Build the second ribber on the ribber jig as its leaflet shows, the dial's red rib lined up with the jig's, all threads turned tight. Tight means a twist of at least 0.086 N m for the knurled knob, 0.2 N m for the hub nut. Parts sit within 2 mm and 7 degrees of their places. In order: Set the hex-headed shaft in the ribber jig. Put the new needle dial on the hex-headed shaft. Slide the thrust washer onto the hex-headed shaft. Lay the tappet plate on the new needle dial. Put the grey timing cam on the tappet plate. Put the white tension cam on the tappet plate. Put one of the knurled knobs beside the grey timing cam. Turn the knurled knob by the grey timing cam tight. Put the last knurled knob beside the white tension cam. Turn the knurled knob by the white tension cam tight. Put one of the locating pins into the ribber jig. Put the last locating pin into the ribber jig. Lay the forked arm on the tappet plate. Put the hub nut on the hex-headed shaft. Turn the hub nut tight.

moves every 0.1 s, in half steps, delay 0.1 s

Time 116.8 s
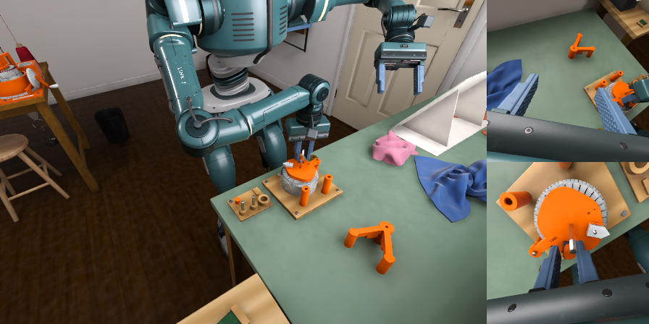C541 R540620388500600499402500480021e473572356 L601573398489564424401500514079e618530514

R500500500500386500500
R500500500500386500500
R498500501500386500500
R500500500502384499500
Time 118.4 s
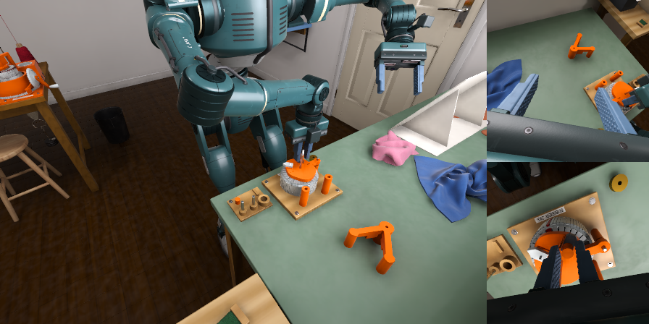C541 R540620388500600499588501547021e482546346 L601573398489564424401500514079e618530514

R500500500500388500487
R500500500501420502500
R500500500501466502500
hold
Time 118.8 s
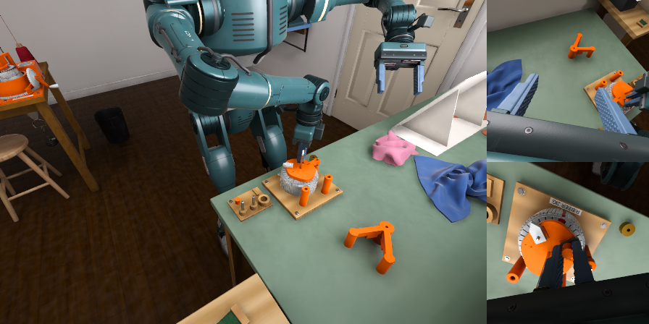C541 R540620388500600499541501591014e484542346 L601573398489564424401500514079e618530514

R500500500500502500500
R500500500500536500495
R500500500500580500500
R499500498500608500500
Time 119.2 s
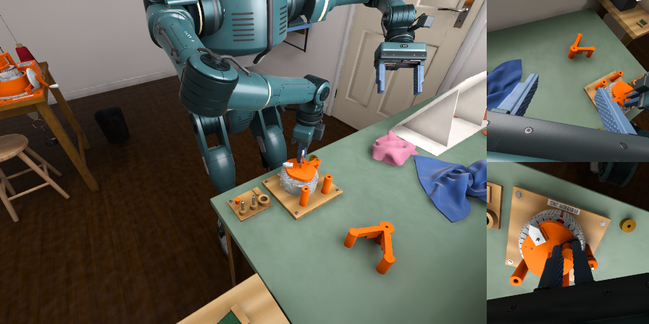C541 R540620388499600499555501583014e484542346 L601573398489564424401500514079e618530514

R499500498499614498500
R500500500498614501500
R502500499498614501500
R502500499500614500500
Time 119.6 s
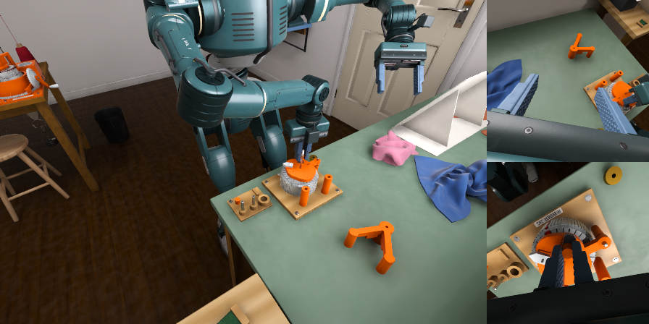C541 R540620388499600499599501514014e481547346 L601573398489564424401500514079e618530514

R500500500499612498500
R502500499499614498500
R502498499500614500500
R502498499500616500500
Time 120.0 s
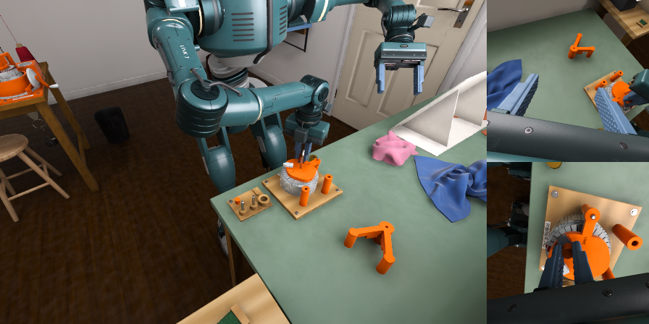C541 R540620388500600499576500435014e479553347 L601573398489564424401500514079e618530514

R502500499498616501500
R502500499498614501500
R502500499499612498500
R502500499499614498500
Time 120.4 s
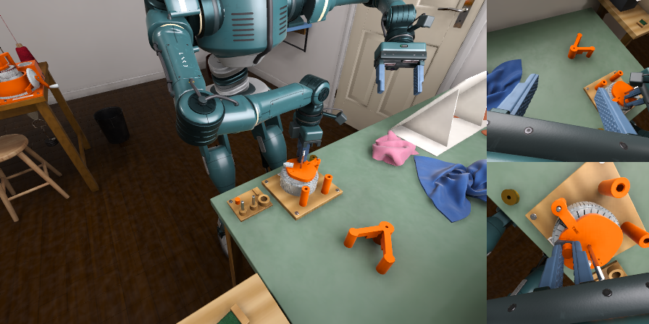C541 R540620388499600499500499400014e477559349 L601573398489564424401500514079e618530514

R502500499500616500500
R503500498498616501500
R503500498498614501500
R503500498499614498500
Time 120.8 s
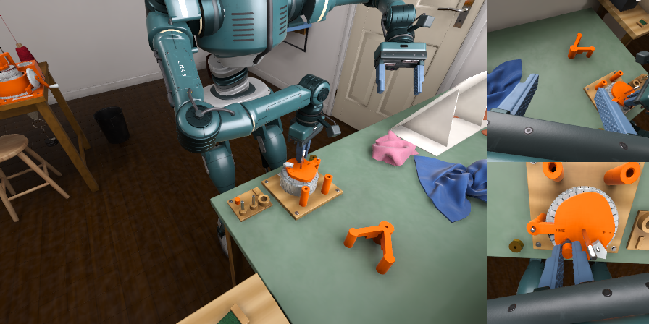C541 R540620388499600499424499435014e475566352 L601573398489564424401500514079e618530514

R503500498499614498500
R503500498499614498500
R503500498499614498500
R503500498499580498500
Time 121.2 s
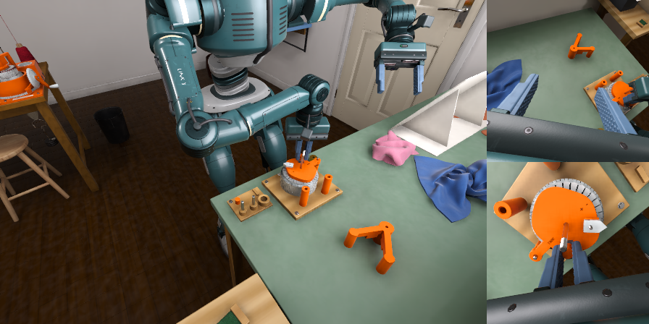C541 R540620388499600499401499515014e473574357 L601573398489564424401500514079e618530514

R503500498500534500500
hold
R503500498499500498500
R500500500500500500500
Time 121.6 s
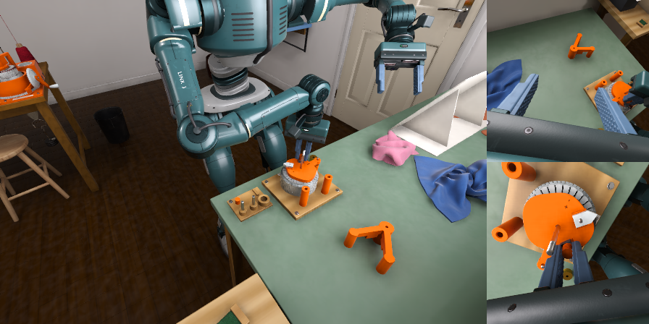C541 R540620388499600500408499540014e473577359 L601573398489564424401500514079e618530514

hold
hold
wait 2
R500500500500500500510
R500500500500500500508
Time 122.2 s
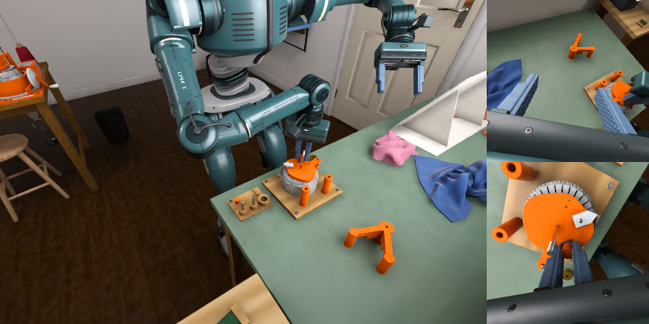C541 R540620388499600500408499540014e473577359 L601573398489564424401500514079e618530514

hold
hold
R502500499499472498500
R502500499499426498500
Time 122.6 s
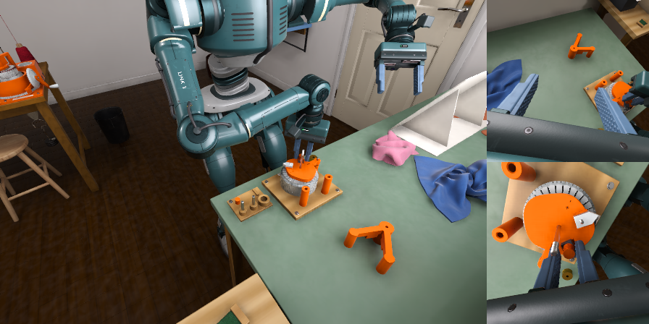C541 R540620388499600500408499540022e473577359 L601573398489564424401500514079e618530514

R503500501499396498500
R501500502500386500500
R500500500500386500500
R499500498500388500500
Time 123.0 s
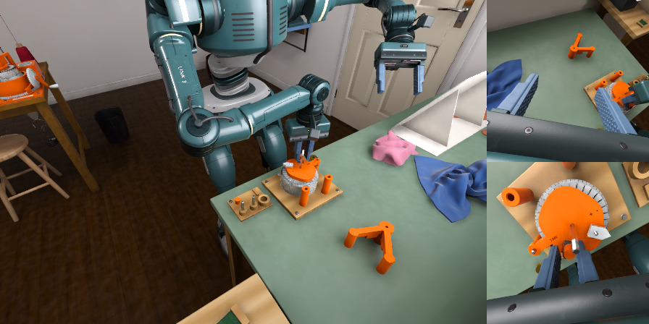C541 R540620388500600499404499473022e474571355 L601573398489564424401500514079e618530514

R498500501502388499500
R498500501502384499500
R500500500500386500500
R500500500500386500500
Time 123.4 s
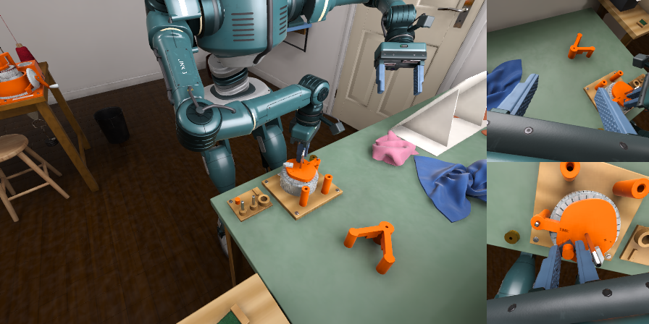C541 R540620388500600499447499415022e476563351 L601573398489564424401500514079e618530514

R500500500500388500500
R500500500500384500500
R500500500500386500500
R500500500502386499500
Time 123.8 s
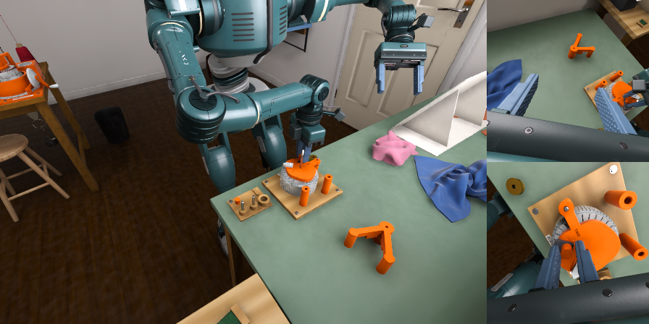C541 R540620388500600499540499408022e478556348 L601573398489564424401500514079e618530514

R500500500503386501500
R498500501501386502500
R500500500500386500500
R500500500500386500500
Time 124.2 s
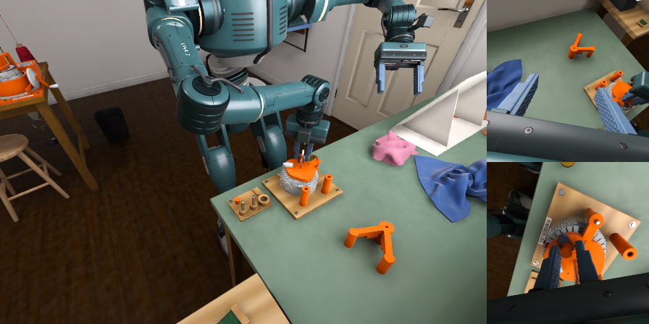C541 R540620388500600499595500470022e480550347 L601573398489564424401500514079e618530514

R500500500500386500500
R500500500502386499500
R500500500502388499500
R498500501500386500500
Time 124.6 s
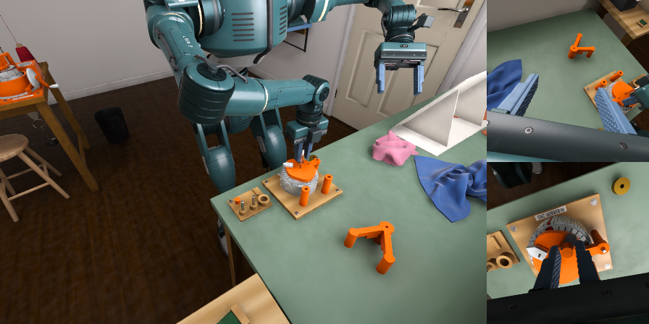C541 R540620388500600499585501552022e482545346 L601573398489564424401500514079e618530514

R500500500500412500487
R500500500501458502500
hold
R500500500500500500500
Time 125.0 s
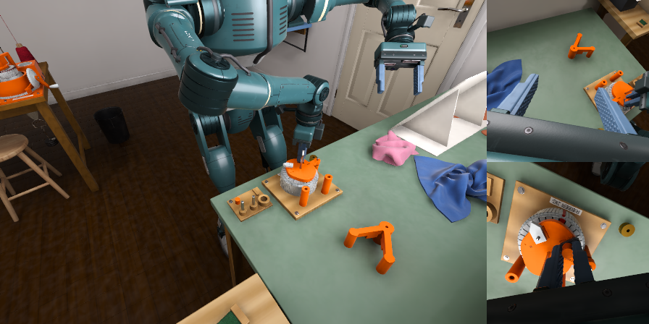C541 R540620388500600499539501592014e484541346 L601573398489564424401500514079e618530514

R500500500500526500500
R500500500500570500495
R499500498498604501500
R500500500498612501500
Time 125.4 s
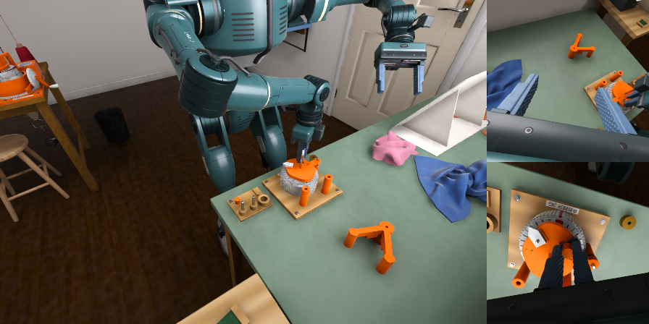C541 R540620388500600500560501580014e483543346 L601573398489564424401500514079e618530514

R500500500500614500500
R500500500499614498500
R502500499497612499500
R502500499498614501500
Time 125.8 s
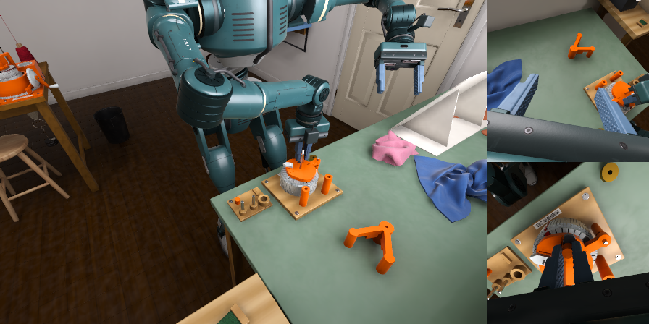C541 R540620388500600499600500508014e481548346 L601573398489564424401500514079e618530514

R502500499500616500500
R502500499499616498500
R502500499499614498500
R502498499500614500500
